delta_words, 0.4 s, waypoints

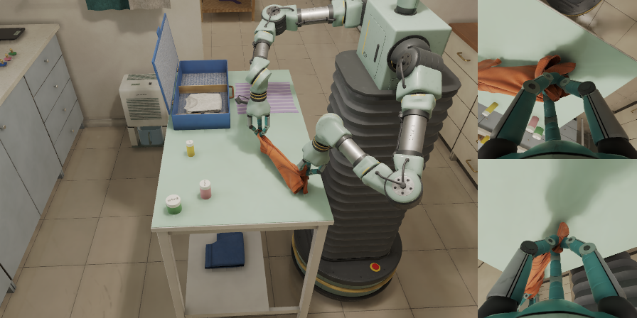R 72 910 1195, 3 100 -5, 88 0 47, 0, tips 0 -4 147, 2 9 146, -11 2 149. L 235 926 983, -16 97 20, 83 24 -50, 5, tips 0 5 147, 8 2 148, 5 -17 145. Base. Camera 1855, 0 66 75, 100 1 0

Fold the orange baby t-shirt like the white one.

R left 2 up 5 away 2 tipaway 0 open 49t500531476i469474465m542480460 L right 1 up 6 tipaway 6 tipleft 4 open 47t500469476i458518459m526535463 B500500500
